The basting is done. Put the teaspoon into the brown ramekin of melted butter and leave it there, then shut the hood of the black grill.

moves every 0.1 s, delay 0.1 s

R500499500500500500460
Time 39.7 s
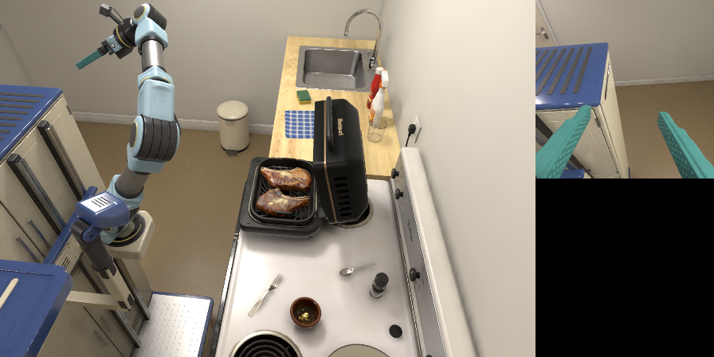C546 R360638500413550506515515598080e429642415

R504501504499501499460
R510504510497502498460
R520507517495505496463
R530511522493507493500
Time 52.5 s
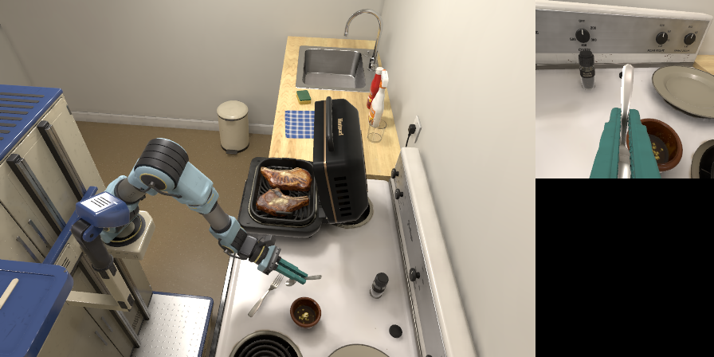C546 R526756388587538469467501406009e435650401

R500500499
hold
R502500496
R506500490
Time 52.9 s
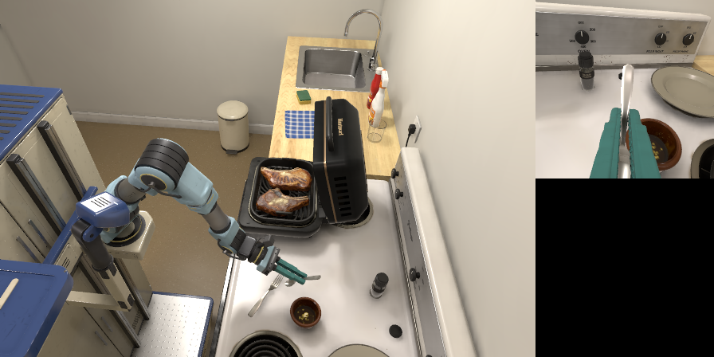C546 R526757387587538469466500406009e435650400

R512500482
R516500477
R517501473
R518502472
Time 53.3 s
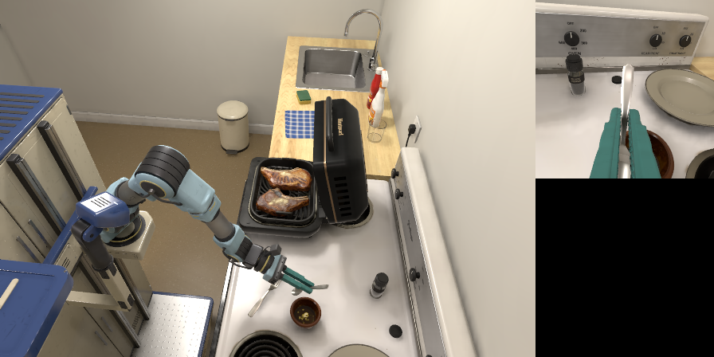C546 R533757378587538469466500406009e436653395

R516509475
R511519481
R504524489
R499526496500500500500
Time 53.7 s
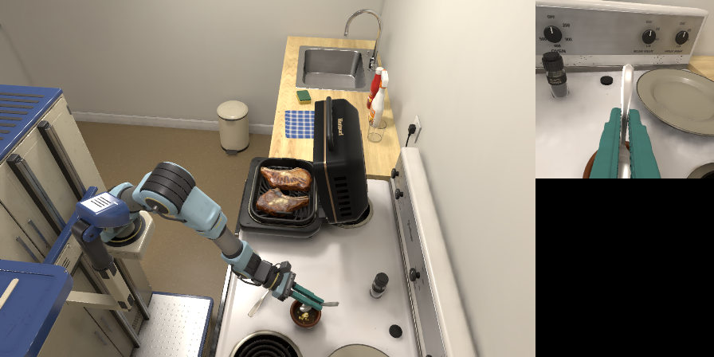C546 R538764369587538469466501406009e441660388

R497522501
R497515501
R497509501
R498505500
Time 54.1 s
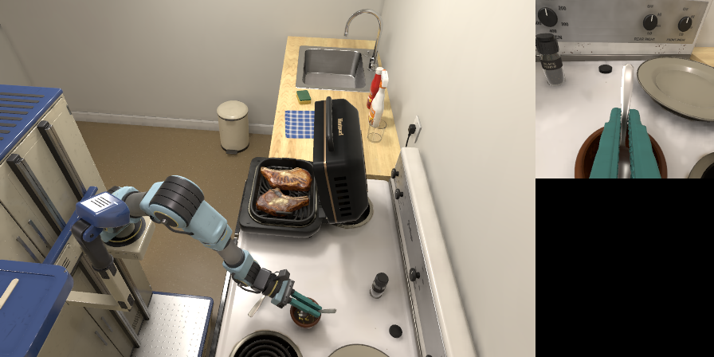C546 R537772369587538469466501406009e444666386

R499503500
hold
hold
hold
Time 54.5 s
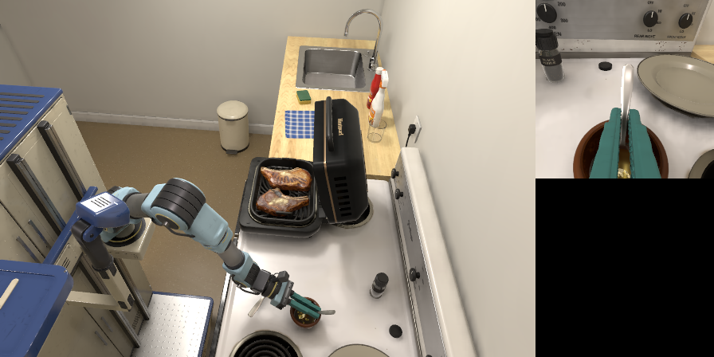C546 R537773369587538469466501406009e445667385

hold
hold
R500499501
hold
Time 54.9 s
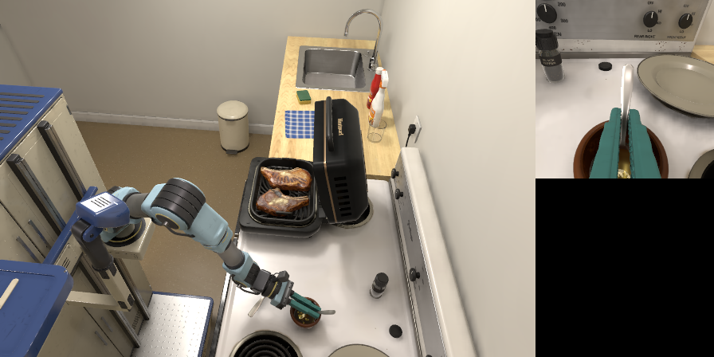C546 R537773369587538469466501406009e445667386

hold
R499499500500500500540
R499499500500500500540
R498498501500500500540
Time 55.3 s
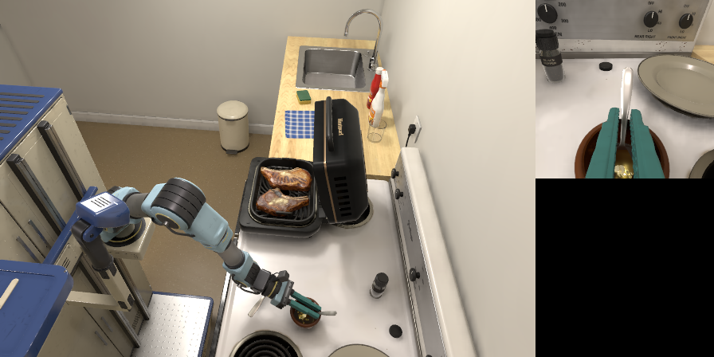C546 R537773369587538469466501406022e445667386

R498497501500500500540
R498497501500500500535
R498495502
R498491505
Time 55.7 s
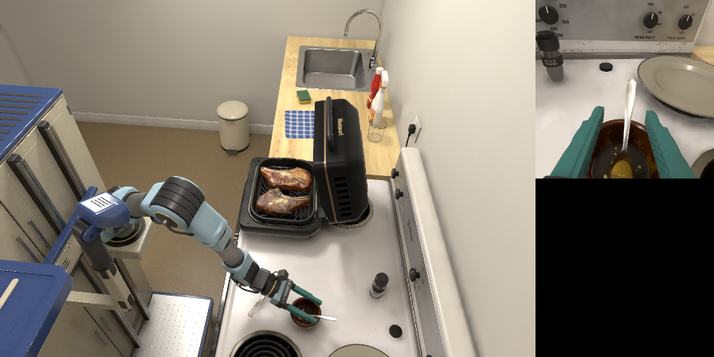C546 R536772370587538469466500406058e444665386

R501483510499499501500
R504476514498498503500
R505468519496495507500
R504463522494493511500
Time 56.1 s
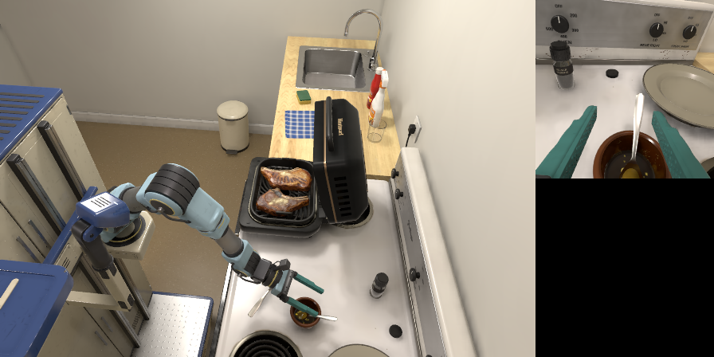C546 R537762376586542471470495405066e439656393

R502462522493491513500
R501464521494490514500
R499465521494490514500
R497466520494490513500
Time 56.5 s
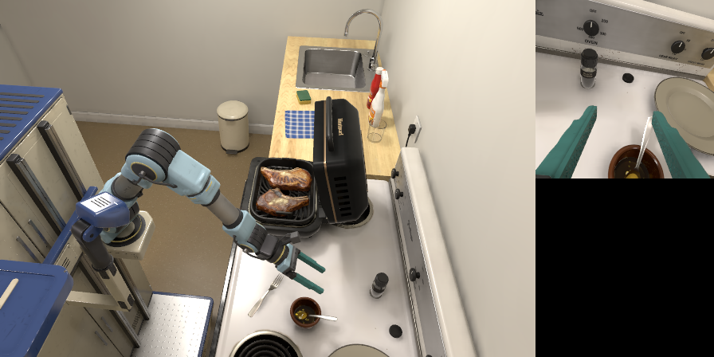C546 R538746386580556479487481403066e428643407

R496466521494489513500
R496466521493489512500
R496466522492488510500
R495465522492487509500
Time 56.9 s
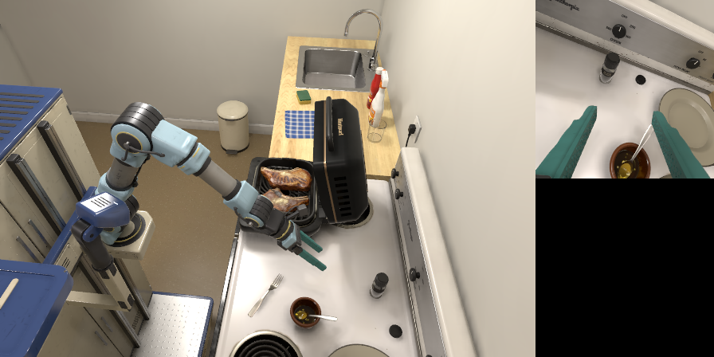C546 R537731396572568485508470405066e419635420

R494464523492486508500
R495464525491486506500
R496464525491485504500e481492504
R496465527492485504500
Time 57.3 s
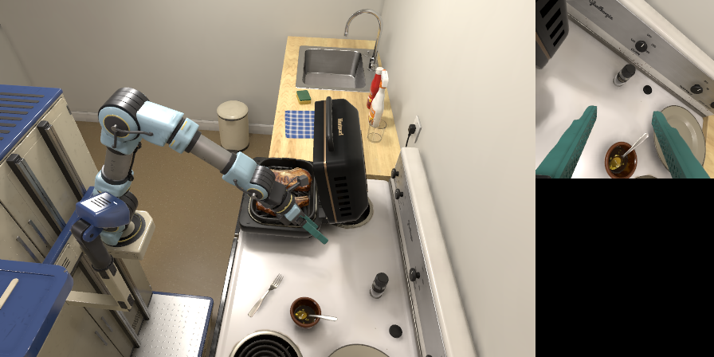C546 R535715407568573491532460414066e410631425

R495466526492485504500
R496466531492484503500
R497467530492484502500
R498468532492484501500
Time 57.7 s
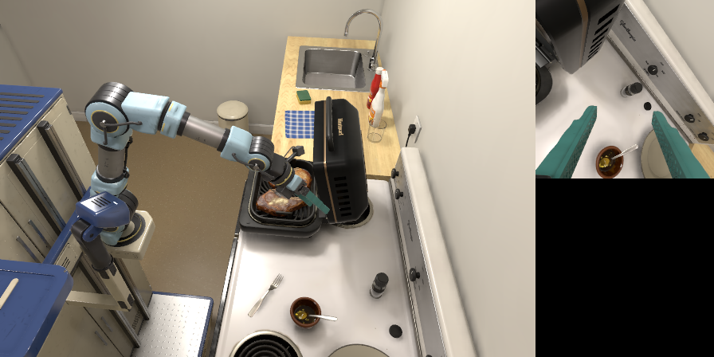C546 R533700419566575498553452430066e404629427

R499469532493484500500
R500470535493484500500
R501471537493484500500
R502471540494483500500
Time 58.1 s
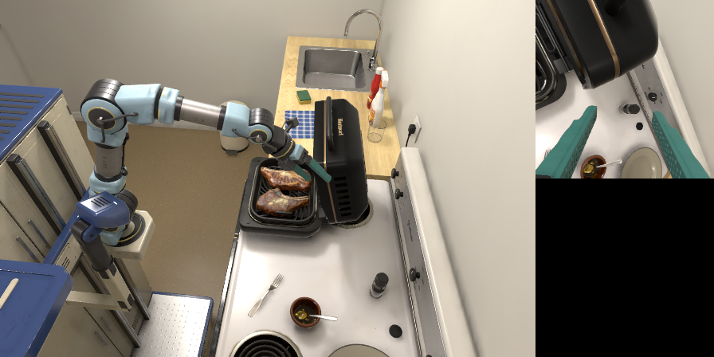C546 R533687435565576506568445451066e402628429

R503473541494483500500
R505475544494483500500
R508477546495483501500
R510479547496484501500
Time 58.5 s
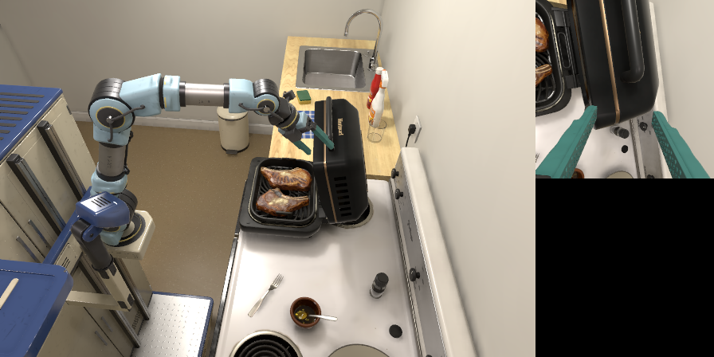C546 R535676454562577515578442476066e407630431

R510486540496487501500e524509504
R509491533497490501500
R509496522498494500500
R507500514
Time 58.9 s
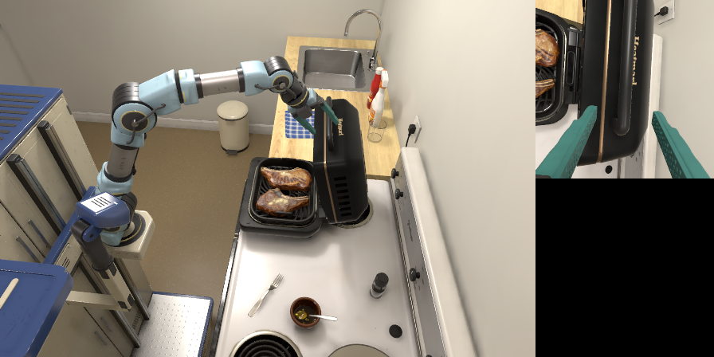C546 R540672469558579521582443491066e417634433

R503500506
hold
hold
hold
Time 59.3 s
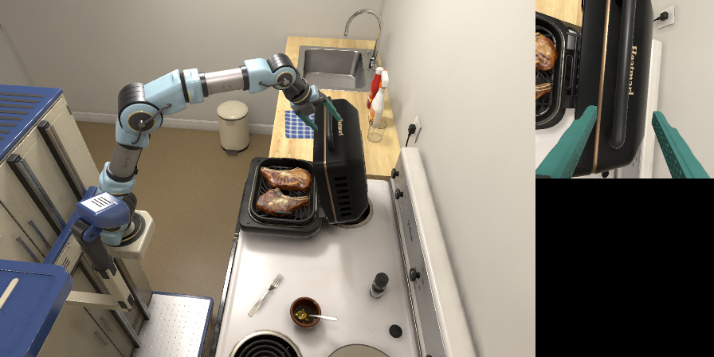C546 R541672471558579521581443491066e418634434

hold
hold
R500500498
hold
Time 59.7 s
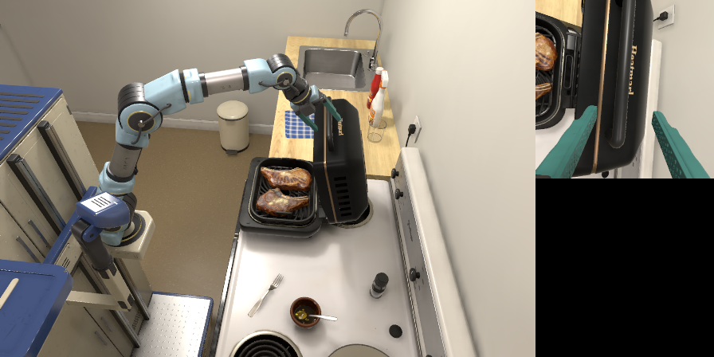C546 R541672471558579521581442491066e418634434

hold
R499499500
hold
R500500500500500500460
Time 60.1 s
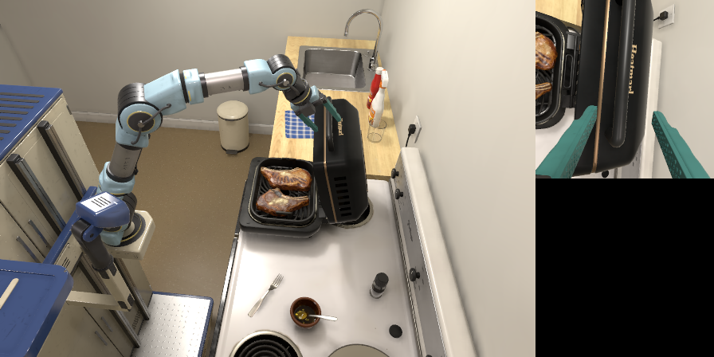C546 R541672470558579521581442491066e418634434

R501504501500500500460
R503509502500499500460
R507514504500499500462
R509516505
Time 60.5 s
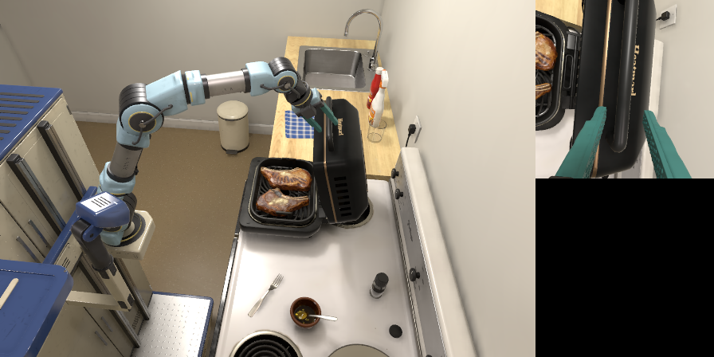C546 R543676471558579521581443492035e420635434

R508514504
R507510503
R504505502
hold
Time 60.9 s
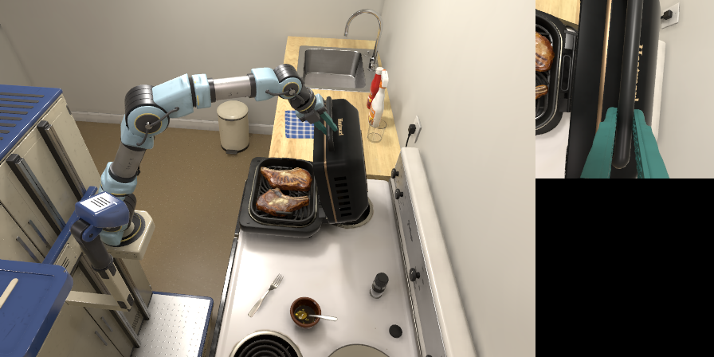C546 R545680473558579521581442492018e422636435

R503504501501500500496
hold
R500504501
R496505502500500501500
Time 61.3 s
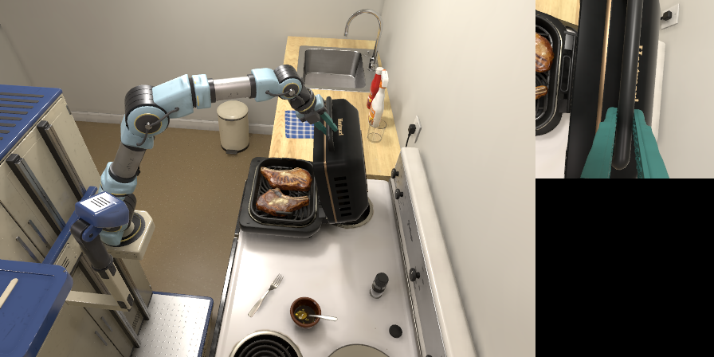C546 R545680473558578522581442492018e421636434

R491505502
R484507503500500502500
R475509503500500504500
R466511504500500505500
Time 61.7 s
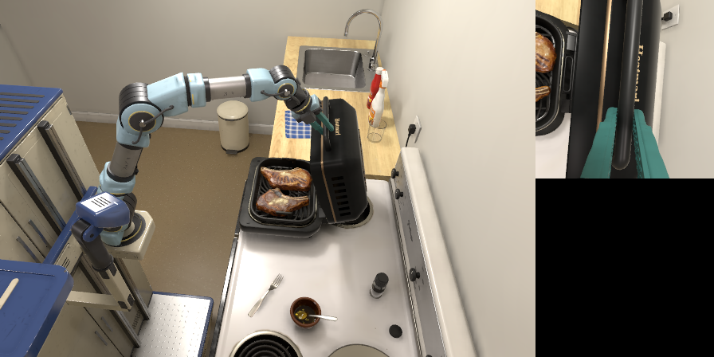C546 R539680473558579522581442492018e416633434

R457515505501500506500
R451519506501500506500
R448523506501500507506
R449526506501500508500
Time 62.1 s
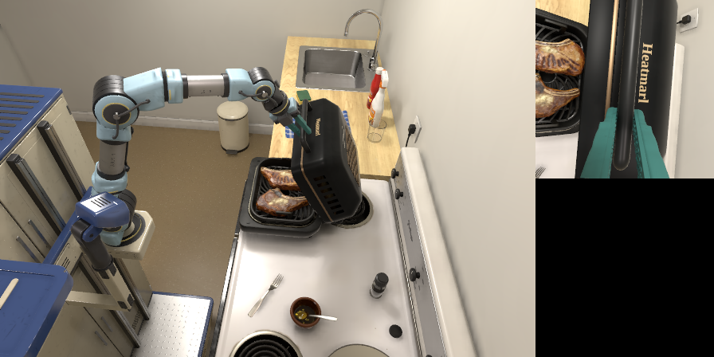C546 R520686475553582522585448491018e401628434

R451528506501500508500
R453530506501500507500
R454532506501500507500
R456534506502500507500
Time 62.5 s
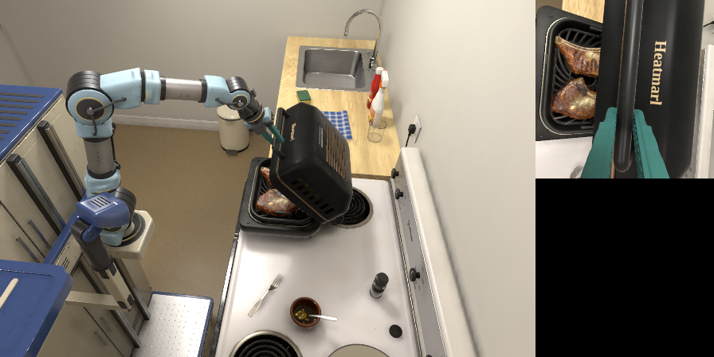C546 R499699477545587523589456491018e388626433

R458536506502500507500
R460538506501500507500
R464539506501500507500
R466541505501500506500
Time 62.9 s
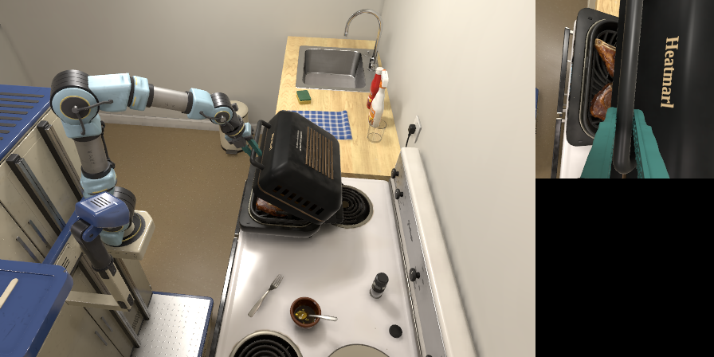C546 R482715479536590523593465491018e381625433

R469542505501500505500
R471544505502501505500
R475545504502501504500
R478545504501500503500
